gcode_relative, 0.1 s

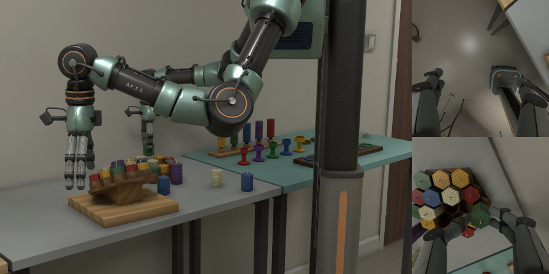R 469 -505 95, 0 0 -100, 23 -97 0, 29, tips 0 -23 145, 12 23 146, -12 22 146. L 497 410 249, 0 0 -100, 0 -100 0, 126, tips 0 75 145, 12 -74 147, -12 -74 147. Base. Camera 206 1664 608, 3 -98 -22, -100 -3 1

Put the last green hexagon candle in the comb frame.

T1 G91 G1 X0.0 Y0.0 Z-2.9 A0.0 B0.0 C0.1 S13.3
T1 M100 (thumb) 0.0 1.2 0.0
